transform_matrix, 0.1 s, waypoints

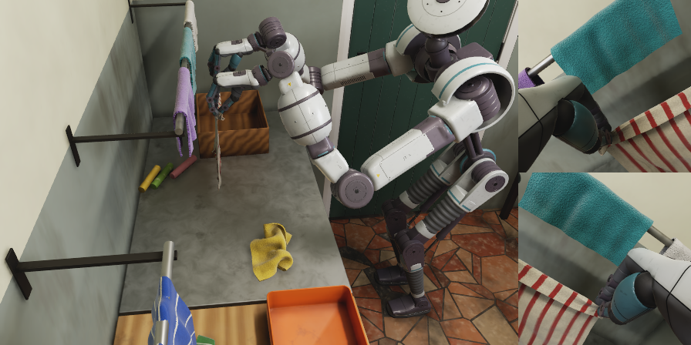R 882 -101 1215, 45 0 -89, 89 -1 45, 0, tips 19 48 154, 30 61 154, 7 60 154. L 885 130 1212, 43 0 -90, -90 -1 -43, 0, tips 21 -47 153, 26 -64 155, 6 -61 154. Base. Camera 867 1406 1913, -7 -79 -60, -100 9 -1
right matrix: 0.004 0.892 0.452 0.882 1.000 -0.006 0.003 -0.101 0.006 0.452 -0.892 1.215; gripper: 0.000; thumb: 0.019 0.048 0.154; index: 0.030 0.061 0.154; middle: 0.007 0.060 0.154
left matrix: 0.007 -0.901 0.434 0.885 -1.000 -0.007 0.000 0.130 0.003 -0.434 -0.901 1.212; gripper: 0.000; thumb: 0.021 -0.047 0.153; index: 0.026 -0.064 0.155; middle: 0.006 -0.061 0.154
base: 0.000 0.000 0.000

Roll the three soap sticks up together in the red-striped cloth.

right matrix: 0.004 0.891 0.453 0.877 1.000 -0.006 0.003 -0.099 0.005 0.453 -0.891 1.189; thumb: 0.024 0.075 0.143; index: 0.029 0.045 0.147; middle: 0.006 0.054 0.150
left matrix: 0.007 -0.902 0.433 0.880 -1.000 -0.007 0.001 0.132 0.002 -0.433 -0.902 1.186; thumb: 0.024 -0.072 0.144; index: 0.029 -0.046 0.147; middle: 0.007 -0.055 0.150
